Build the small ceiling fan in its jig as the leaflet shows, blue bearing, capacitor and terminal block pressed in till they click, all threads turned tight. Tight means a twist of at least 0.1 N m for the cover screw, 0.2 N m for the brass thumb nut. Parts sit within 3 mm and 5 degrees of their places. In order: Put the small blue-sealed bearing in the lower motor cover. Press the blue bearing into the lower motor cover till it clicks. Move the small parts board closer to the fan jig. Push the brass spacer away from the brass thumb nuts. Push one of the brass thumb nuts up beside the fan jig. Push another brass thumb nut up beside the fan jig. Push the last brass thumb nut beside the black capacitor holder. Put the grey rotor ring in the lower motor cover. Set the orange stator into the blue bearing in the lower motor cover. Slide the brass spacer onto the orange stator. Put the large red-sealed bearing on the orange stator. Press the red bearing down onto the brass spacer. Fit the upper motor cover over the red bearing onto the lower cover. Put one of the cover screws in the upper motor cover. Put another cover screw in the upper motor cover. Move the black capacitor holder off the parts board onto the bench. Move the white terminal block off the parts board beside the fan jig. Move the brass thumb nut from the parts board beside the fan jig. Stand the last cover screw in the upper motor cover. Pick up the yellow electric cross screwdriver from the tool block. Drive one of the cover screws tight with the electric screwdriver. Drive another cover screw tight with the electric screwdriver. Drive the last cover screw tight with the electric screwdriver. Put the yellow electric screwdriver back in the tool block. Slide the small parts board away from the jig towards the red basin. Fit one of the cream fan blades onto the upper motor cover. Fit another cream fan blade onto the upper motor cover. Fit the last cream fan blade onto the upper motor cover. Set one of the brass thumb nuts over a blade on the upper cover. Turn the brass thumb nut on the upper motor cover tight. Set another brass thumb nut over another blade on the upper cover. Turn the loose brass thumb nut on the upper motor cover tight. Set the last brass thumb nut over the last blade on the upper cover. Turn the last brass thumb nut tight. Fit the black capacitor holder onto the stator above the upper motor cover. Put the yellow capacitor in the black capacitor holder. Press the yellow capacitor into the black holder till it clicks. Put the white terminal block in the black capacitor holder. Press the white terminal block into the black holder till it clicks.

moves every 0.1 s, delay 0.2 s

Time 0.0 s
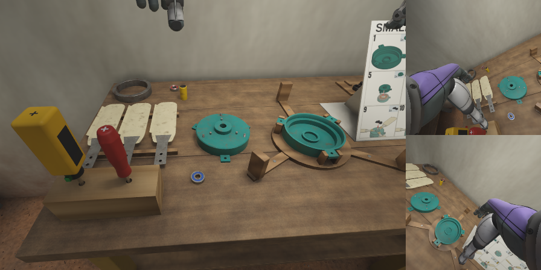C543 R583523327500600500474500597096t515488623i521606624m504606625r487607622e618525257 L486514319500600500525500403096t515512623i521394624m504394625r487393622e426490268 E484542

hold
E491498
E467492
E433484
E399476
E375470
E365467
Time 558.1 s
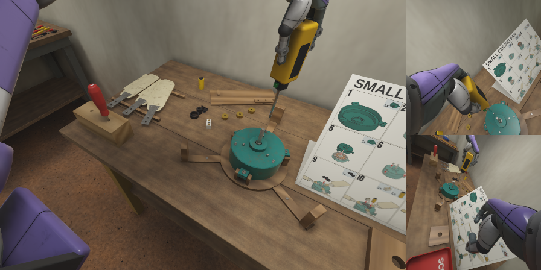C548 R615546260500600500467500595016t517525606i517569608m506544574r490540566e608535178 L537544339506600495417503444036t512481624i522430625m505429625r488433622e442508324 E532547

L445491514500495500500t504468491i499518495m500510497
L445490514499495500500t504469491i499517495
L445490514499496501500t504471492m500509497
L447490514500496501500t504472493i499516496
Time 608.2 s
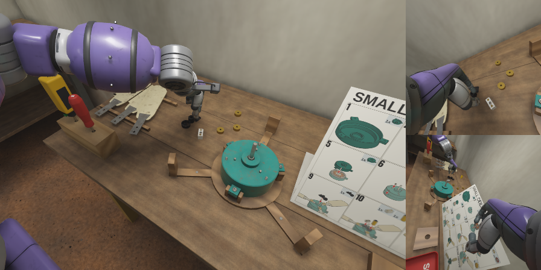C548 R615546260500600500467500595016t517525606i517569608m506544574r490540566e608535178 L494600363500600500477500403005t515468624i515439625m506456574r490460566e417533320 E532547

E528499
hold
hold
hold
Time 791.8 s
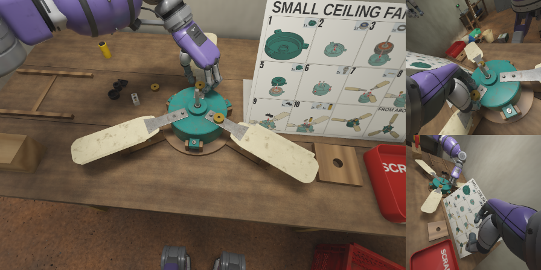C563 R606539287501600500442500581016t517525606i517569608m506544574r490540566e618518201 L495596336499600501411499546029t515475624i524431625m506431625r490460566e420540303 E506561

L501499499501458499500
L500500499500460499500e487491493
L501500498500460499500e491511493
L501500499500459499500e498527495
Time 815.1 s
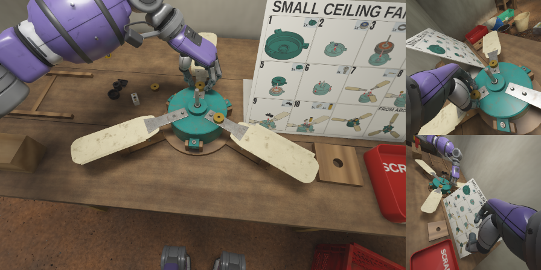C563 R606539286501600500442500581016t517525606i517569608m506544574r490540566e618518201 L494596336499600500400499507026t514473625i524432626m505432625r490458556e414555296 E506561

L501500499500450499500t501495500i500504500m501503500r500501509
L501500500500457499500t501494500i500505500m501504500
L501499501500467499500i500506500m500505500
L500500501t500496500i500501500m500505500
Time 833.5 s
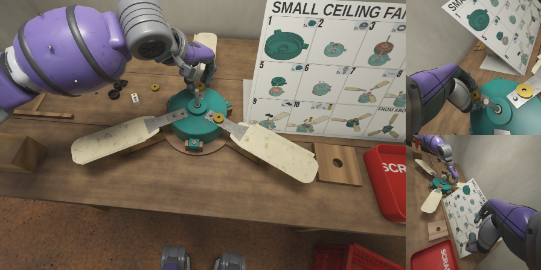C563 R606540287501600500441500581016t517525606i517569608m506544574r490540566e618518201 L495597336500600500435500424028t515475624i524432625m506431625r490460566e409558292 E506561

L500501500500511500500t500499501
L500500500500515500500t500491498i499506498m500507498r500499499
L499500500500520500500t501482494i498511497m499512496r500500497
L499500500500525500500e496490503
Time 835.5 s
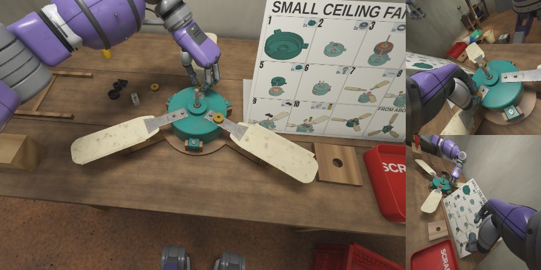C563 R606540287501600500442500581016t517525606i517569608m506544574r490540566e618518201 L495596337501600500417501555009t519464622i523440624m505440624r490456555e425552302 E506561

L498503498500499501500t499479491
L498502498500495501500t498486495i499506498m500506497r500501503
L497502498500486501500t496500500i500497501m501498500r500501505
L497502498500476501500t496511502i500491502m501492501r500503509
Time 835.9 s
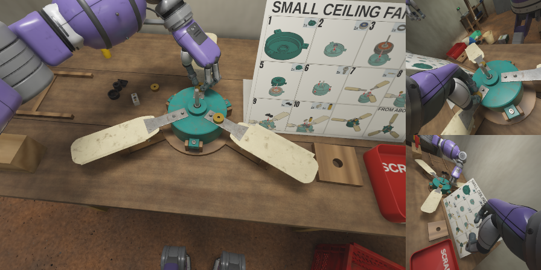C563 R606540287501600500441500581016t517525606i517569608m506544574r490540566e618518201 L495596337501600500416501555009t519464622i523440624m505440624r490456555e425551302 E506561

L498502499500464501500t497513502i500490502m501491501r500501506
L499503500500456501500t498515502i500489501m501492501r500501505
L499502500500453500500t499509501i500496500m500497500r500501503
L500500499500453500500t500502500i501500500e475497487
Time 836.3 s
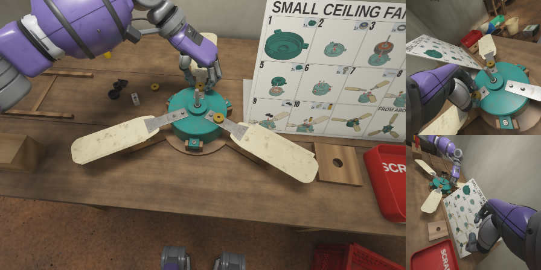C563 R606539287501600500441500581016t517525606i517569608m506544574r490540566e618518201 L495596336500600500402500518026t515473624i523432626m506432625r490459564e417553299 E506561

L500500499500452500500t501498500i500502500m500501500
L501499499501452499500t501495500i500503500m500503500
L501499500501459499500t500490500i500506500m500508500
L501500500500468499500t500490500m500505500
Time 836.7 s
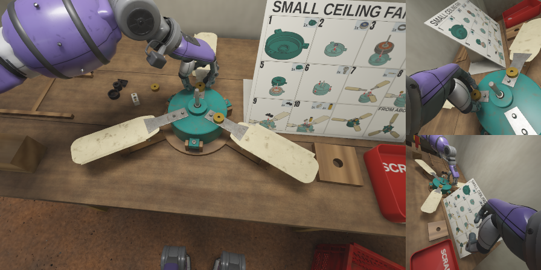C563 R606539287501600500442500581016t517525606i517569608m506544574r490540566e618518201 L494596336499600500412499453032t515477624i524431626m506430625r490460566e407553294 E506561

L501501501500484500500t500496500i500506500m500502500
L500502500500497500500t501497499i499503499m500503499
L499502500500503500500t503485495i499508498m499509497r500499498
L499502500500504500500t504474490i498512496m499513495r500500497
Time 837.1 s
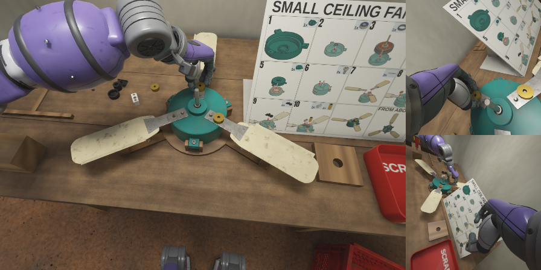C563 R606539287501600500442500581016t517525606i517569608m506544574r490540566e618518201 L495596336500600500435500424021t514471625i524436626m506435626r490460566e408556293 E506561

L500501500500509500500t504472489i498514495m499514494r500500497
L500502500499514500500t503472489i497515495r500500497
L500504500499521500500t502478491m500513494r500500497
L500504499500526501500t501477490r500500497
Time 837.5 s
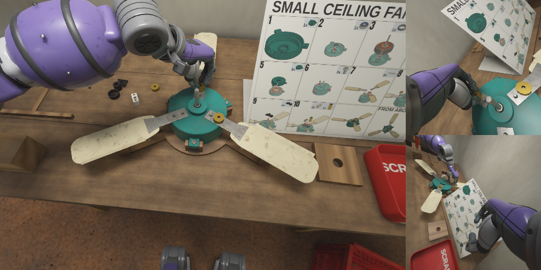C563 R606539287501600500441500581016t517525606i517569608m506544574r490540566e618518201 L495596336500600501428501431010t516463622i523439625m505438625r490460563e407555293 E506561

L500504499500527501500t500477489i499512496r500500497
L500505498499528500500
L500505497499529500500t497479491i499511496m500510495r500499497
L501505496499530501500t495482492i499510497m500508496
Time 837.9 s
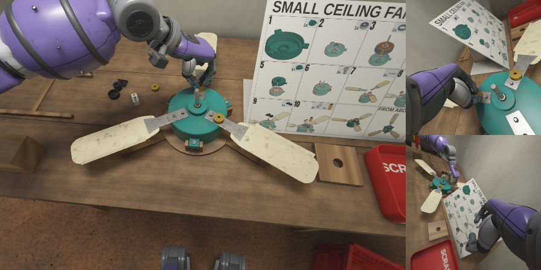C563 R606539287501600500442500581016t517525606i517569608m506544574r490540566e618518201 L495596337500600501409501459008t522463623i522440624m505441624r490460559e407553293 E506561

L501505496499530501500t494484493i500509497m500507496
L500505495499530501500t492485494m501505497r500499499e515498509
L500505495500530501500t491486495i500508498
L500505494500530501500t492487495i500508498m501503498r500499499
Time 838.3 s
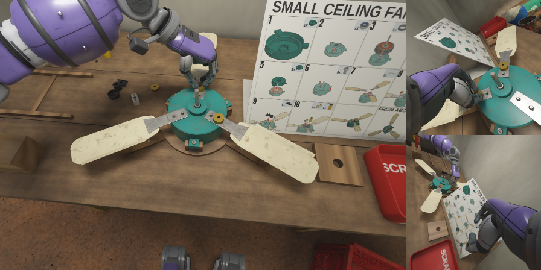C563 R606539286501600500442500581016t517525606i517569608m506544574r490540566e618518201 L495595337501600500400501497006t527463622i522439624m505444624r490459557e410552295 E506561

L500505494499530501500t494488495m500502498r500499499
L499505495499529502500t495488496
L499506498500525502500t496488495m500499500
L500506499500519501500
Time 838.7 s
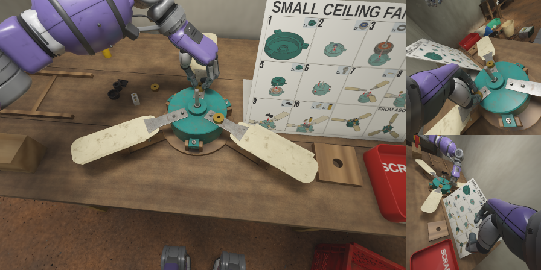C563 R606540287501600500442500581016t517525606i517569608m506544574r490540566e618518201 L495595337501600500407501536005t521463623i522439624m506447621r490457556e418552300 E506561

L500505500500511500500
hold
Lt497486495i499508498m500501500
L501505500500501501500
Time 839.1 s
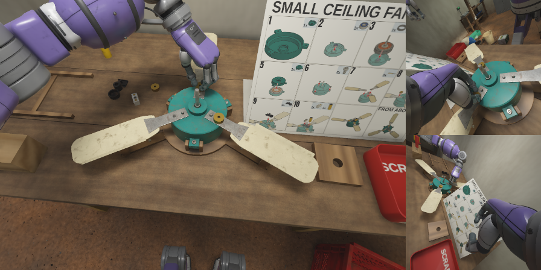C563 R606539287501600500442500581016t517525606i517569608m506544574r490540566e618518201 L495596336501600500417501556005t521462622i523440624m506446622r490457556e425551302 E506561

hold
Lt497487495i500507497
Lt497489496i500506498m500499501
Lt496495498i500502499m500495502r500501502
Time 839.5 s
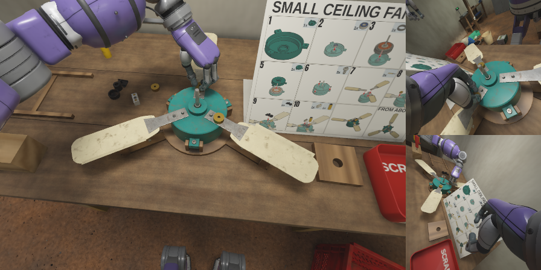C563 R606539287501600500442500581016t517525606i517569608m506544574r490540566e618518201 L495596336500600500417500556004t521462623i523440624m506447622r490457556e425551303 E506561

Lt495506501i500495501m501488503r500501505
Lt495514502i500490501m501485503r500502509
Lt495516502i501488501m501485503r500502508
Lt497515501i501489501m500484504r500501505
Lt499505500i500496500m500482505
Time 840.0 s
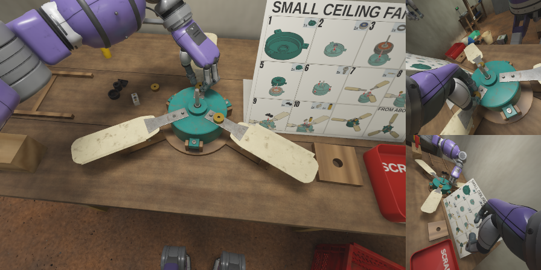C563 R606539287501600500442500581016t517525606i517569608m506544574r490540566e618518201 L495596336500600500417500556018t516470624i523434625m506441621r490459562e425551303 E506561

Li500501500m500481506r500500501
L502502500t500498500i500502500m501481506
L502498500m501481506
L501492499t500499500m501489503
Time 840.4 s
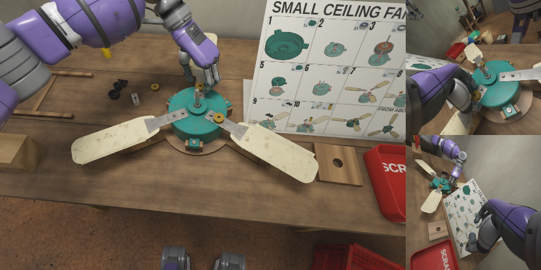C563 R606539287501600500442500581016t517525606i517569608m506544574r490540566e618518201 L494596337500600500417500556032t515479624i524429625m506435622r490460566e425551303 E506561

L500485500m500506499
L500486500m500510498
L500492500
Lm500504499
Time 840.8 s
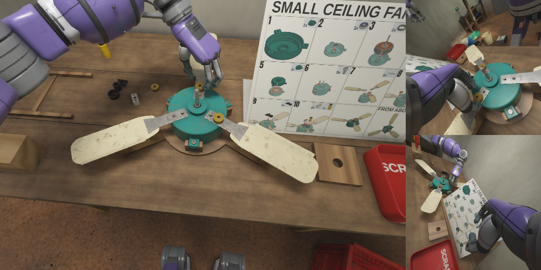C563 R606539287501600500442500581016t517525606i517569608m506544574r490540566e618518201 L495592336500600500418500557036t515477624i524429625m507423627r490460566e425550303 E506561

hold
hold
L499492501500499500500t500501500i500499500m500499500
L497485502500496500500e493491500
L492489504500491500500e486492497
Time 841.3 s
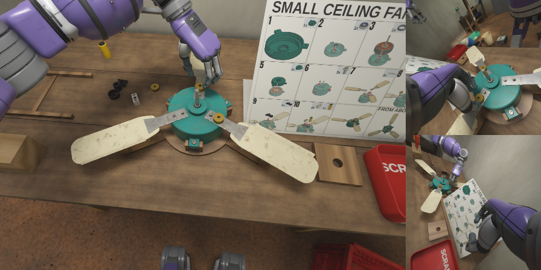C563 R606539287501600500441500581016t517525606i517569608m506544574r490540566e618518201 L495591336500600500418500557033t515477624i524429625m507429625r490460566e425549303 E506561

L486499506500486500500
L480505509500480500500
L476507511500475500500
L472509513500471499500
